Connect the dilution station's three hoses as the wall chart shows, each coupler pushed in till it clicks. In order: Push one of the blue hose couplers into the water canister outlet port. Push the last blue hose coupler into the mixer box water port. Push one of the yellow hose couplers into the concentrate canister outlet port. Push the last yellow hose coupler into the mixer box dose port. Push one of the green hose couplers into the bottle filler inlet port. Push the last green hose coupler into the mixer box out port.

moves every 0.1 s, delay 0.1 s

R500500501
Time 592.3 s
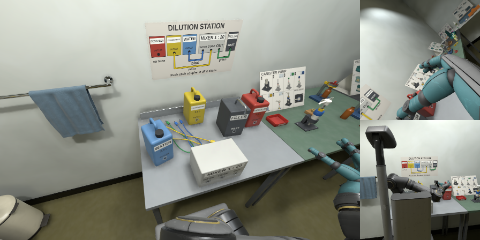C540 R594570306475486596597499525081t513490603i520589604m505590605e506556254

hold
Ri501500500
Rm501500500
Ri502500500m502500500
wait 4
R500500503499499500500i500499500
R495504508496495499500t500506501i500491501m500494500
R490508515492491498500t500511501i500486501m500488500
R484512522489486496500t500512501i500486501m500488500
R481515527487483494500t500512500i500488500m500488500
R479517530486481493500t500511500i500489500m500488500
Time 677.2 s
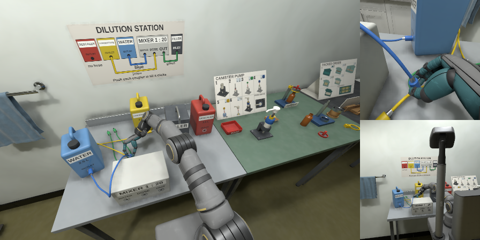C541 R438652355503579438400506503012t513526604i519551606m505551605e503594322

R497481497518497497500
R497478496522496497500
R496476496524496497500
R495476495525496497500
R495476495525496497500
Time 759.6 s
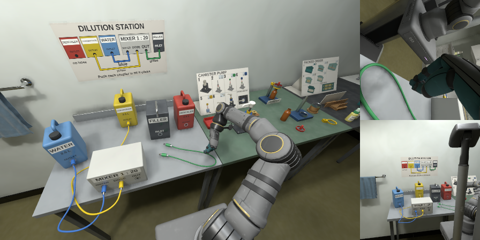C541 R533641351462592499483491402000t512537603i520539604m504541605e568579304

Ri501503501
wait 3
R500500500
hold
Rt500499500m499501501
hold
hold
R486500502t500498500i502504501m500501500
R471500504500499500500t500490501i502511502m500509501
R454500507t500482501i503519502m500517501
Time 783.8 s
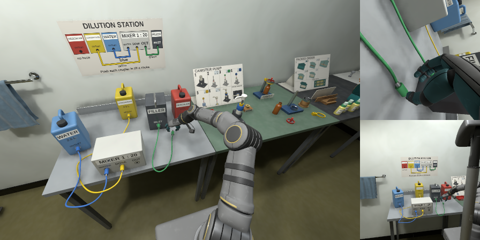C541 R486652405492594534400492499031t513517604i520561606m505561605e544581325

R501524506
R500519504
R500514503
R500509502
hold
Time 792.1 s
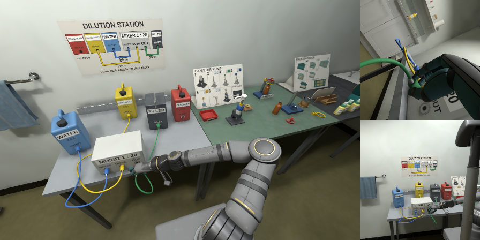C541 R446650335448582522415452478012t513526605i520550606m505551605e565595321

hold
hold
hold
hold
hold
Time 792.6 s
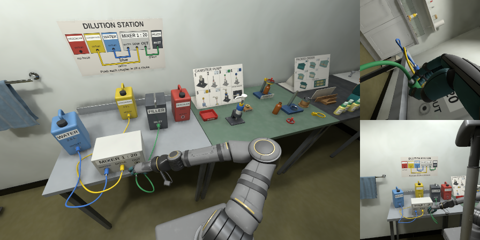C541 R446650335448582522415452478012t511526605i521549606m505551606e565595321

hold
Rt505516495m500493497
hold
hold
hold
hold
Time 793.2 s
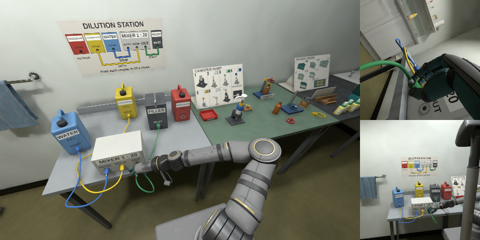C541 R446650335448582522415452478012t512526605i521549606m506551606e565595321

hold
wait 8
Rt505516495
hold
hold
hold
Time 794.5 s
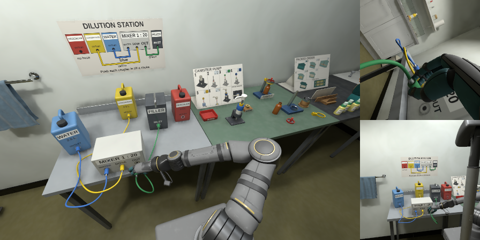C541 R446650335448582522415452478012t513525605i521549606m506551606e565595321

hold
hold
R500500501500501500500
R501501507500505500500
R501503513499509500500
R500503517499509500500
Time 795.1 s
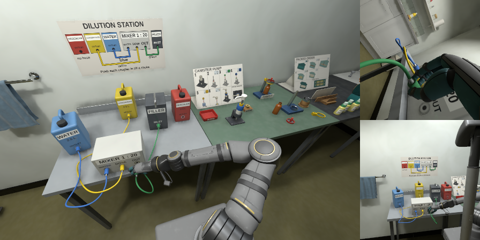C541 R446650335448582523415452479012t513525605i521549606m506551605e565596321

R499502517499508500500t505517494i497489496m499493497
R499501514500505500500
R499501511
R499500509t504516495i498489496
R499500507t504518494
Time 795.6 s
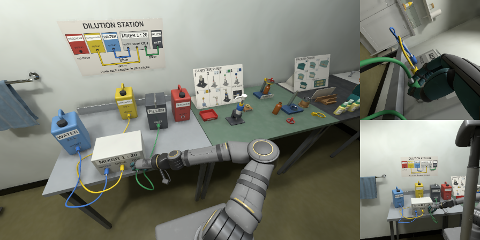C541 R446651341450582527413452487012t514525605i520550606m505550605e565598322

Rt503516495
R499500503m500494498
Rt502518494i497488495m500494497
Rt502521493i497487495m500493497
Rt502522492
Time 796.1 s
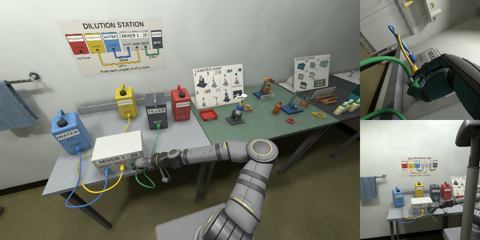C541 R446651342450582527413452488012t515525605i521550606m505550605e564598322

Rm500493497
hold
R501500500
R501500499
hold
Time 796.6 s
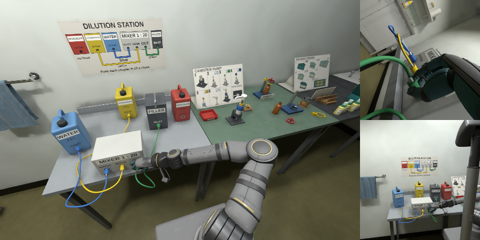C541 R446651342450582527413452488012t514525605i520550606m506550605e564598322

R499499500t501519493i497488495m499494497
R499499502t501516495i498489496m499495498
R498499504
hold
Rt503516495
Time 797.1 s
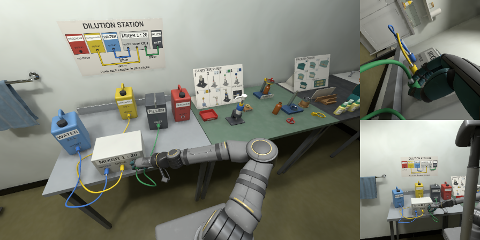C541 R445651343450582527413452488012t513525605i521549606m505550605e564597322

Rt503517494m500494497
Rt503519494i497488496m500493497
Rt503521492i497487495m500492496
Rt503522492
R500500501500500499500
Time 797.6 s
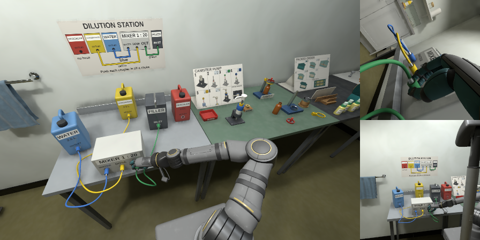C541 R445651343450582527413452488012t513525605i521549606m506550605e564597322

R499500503502499493500
R497500504504499485500
R496500506507498479500
R495500506508498477500
R495500506508499476500
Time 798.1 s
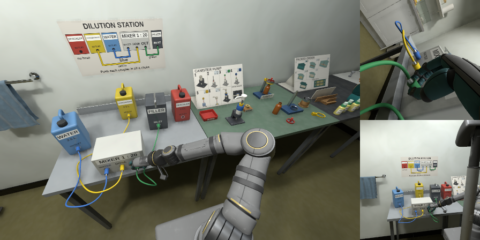C541 R445651344463588530407466484012t513525605i522549606m506550605e557585322

R496501504507500475500
R496501503507500475500
R496500503508501475500
R496499503508501477500
R496498504508501478500
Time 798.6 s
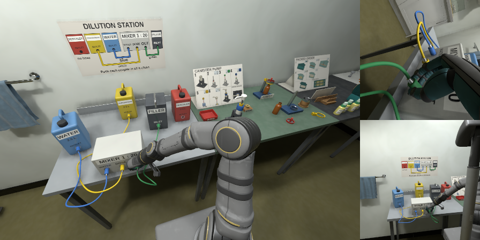C541 R448655341493592538402501481012t513525605i521549606m506550604e533562304

R496497504507501478500
R496497504508501477500
R496498504508501476500i496488495m499494499
R497499504509501476500
R498499504508501481500
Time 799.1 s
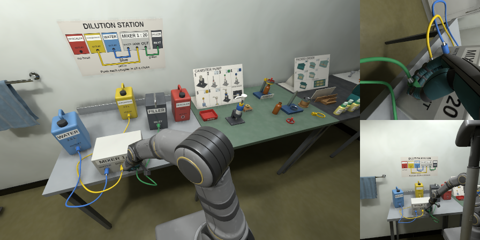C541 R448655341521586546407532482012t515525605i520549606m506550604e512557289

R499499505
R500499505503501494500
hold
Rt500523491m499493497
hold
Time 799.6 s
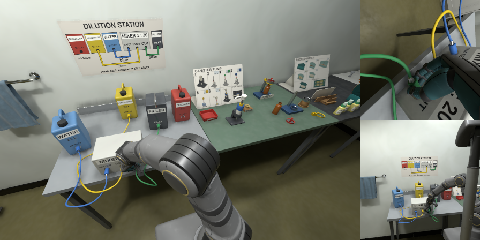C541 R448654341533580550412545485012t515525605i520549606m506550605e505558285

Rt499522492i498488495
R501499505499499505500
R502499505497498513500
R503498505494498520500
R504498506493497523500
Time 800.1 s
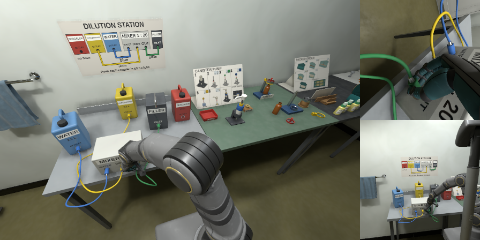C541 R448654341526583549409539483012t515525605i520549606m505550605e507558286

R504498506493498524500
R504498507494499524500
R504499507494500523500t498522492m500493497
R504499507494501524500
R503498507493501525500
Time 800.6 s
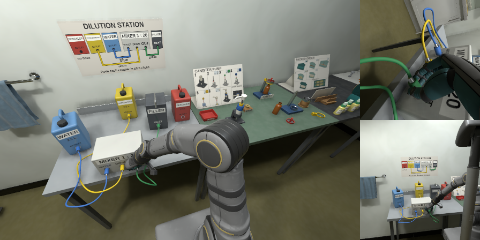C541 R448655341498591541403508479012t514525605i520549606m505550605e521557295

R503496507493501526500
R503495508493501526500
R503495508493501527500
R503495508495501523500
hold
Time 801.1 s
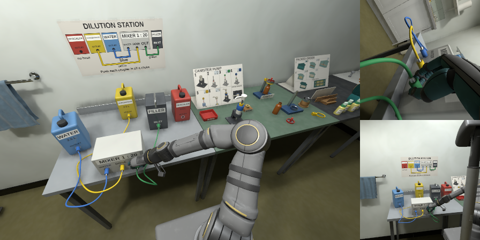C541 R449654341469590532405474480011t512526604i520549605m505551605e549575315

R500497506499500508500
hold
hold
hold
hold
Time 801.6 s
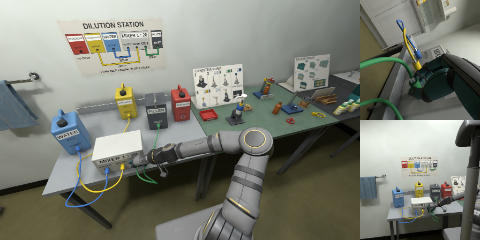C541 R445652346460587530408465481012t512526605i520548605m505551605e555584322

R499499502502500493500
R498499502505499486500
R497500502507499479500
R497500502509499477500
R496500502509499476500e420440449
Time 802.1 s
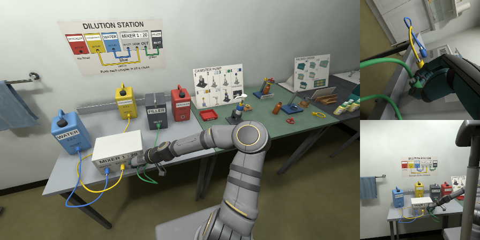C541 R445652346473590533404479479011t512526604i520548605m505551605e546574319

R496499502509500476500e419452443
R495497503508500476500t502521492i498490496m500491497e425466443
R495494502508501477500e438479450
R495492502509501476500m499492497e448488456
R495492502509501476500i500495499
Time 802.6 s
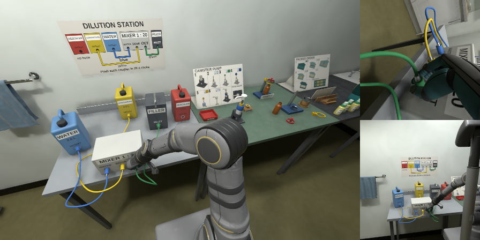C541 R445654346503591542404514477003t513530603i519544603m506548605e518556301

R495493502509501476500
R496494502509501477500
R496494503508501483500
hold
hold
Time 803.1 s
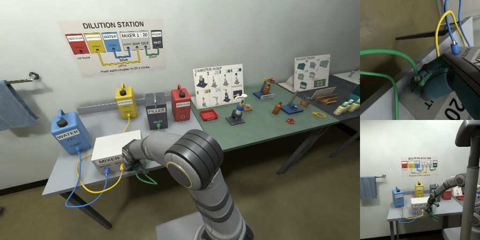C541 R445654346528582550412543480003t515531603i520543604m505549605e503556291

R498494502t497516493i499497498m500491495
R500495501501500499500
hold
Rt497513494i498495498m499489494
Rt497510496i499496499m499492496
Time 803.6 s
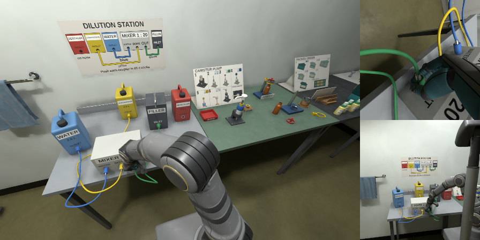C541 R445653346530580552413545481002t514533603i520544604m506550606e501556290

Rt499503499i500499500m499497499
Rt500499500i501500500m500501500
Rt500499500i500501500m500501500
R499495500t500499500i500501499m500501499
Rt500498500i499501499m500500499
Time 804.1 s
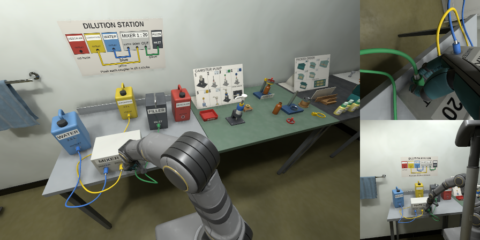C541 R445653347530580552413546481008t515531603i521548605m507554607e501556290

Rt499494500i500505499m499503499
Rt498491501i499507500m499503499
Rt498491501i499508500m499503498
Rt499496501i499506500m499501499
Ri500502500
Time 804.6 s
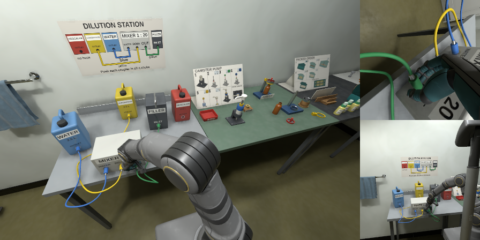C541 R444652347530580552413545481024t513521604i520557605m506558605e502556290

R500498499498500499500i500500501
R499497498496500499500i500499501
R498495497494500498500
R498495496493500498500
R498496497
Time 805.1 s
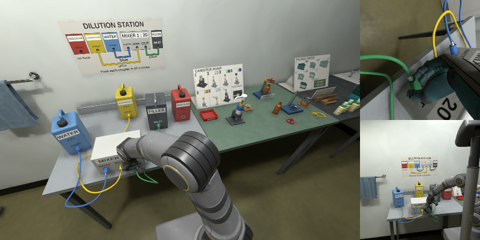C541 R444651346531581549414546479024t513521605i520558606m505558605e502556290

R499497498
hold
R501499501499500500500
hold
hold
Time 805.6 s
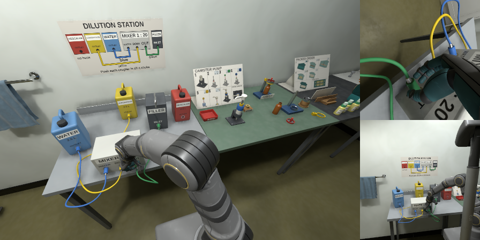C541 R443651345532583546414546477024t513521605i520557606m505558605e501557291

hold
R501500500
R501501500
R502502501
R502502501
R502502501
hold
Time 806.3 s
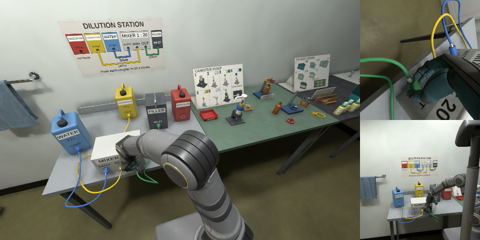C541 R443651345532583546414546477024t513521605i520557606m505558605e501557291

hold
hold
Rt500503500i500496500m500498501
Rt500505500i500494500m500496501
Ri500494500m500495500
Rt499505500i500494500m500494500
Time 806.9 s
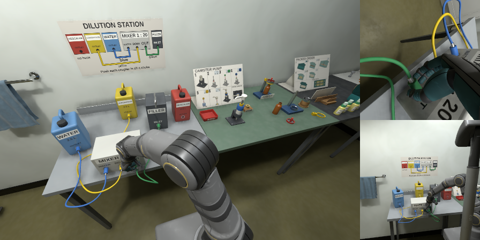C541 R444652345532583546414546477019t513523605i520554606m505556606e501557291

Rt499500500m500494500
Rt500501499i500497499m500499499
Rt501509497i499495498m500497498
Rt502518494i498492497m500494496
Rt502523492i498490496m500491496
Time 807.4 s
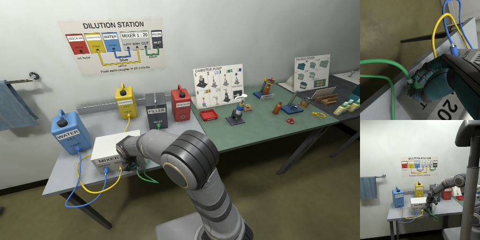C541 R444652345532583546414546477015t513524605i520550606m505552605e501557291

hold
Rt502520493i498489496
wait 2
R501499502498501508500
R501499503496502516500
R502498504495503522500
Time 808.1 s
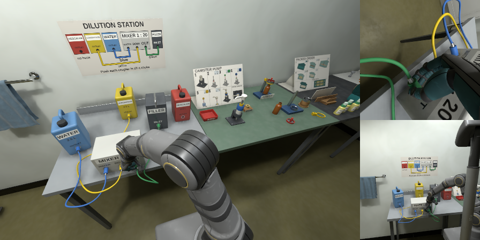C541 R444652345531584545413544477012t513526604i520550606m506551605e502557291

R502499506494503524500
R503498506494503525500
R504499506495502525500
R504499505495501525500
R504499505495501525500e549512536
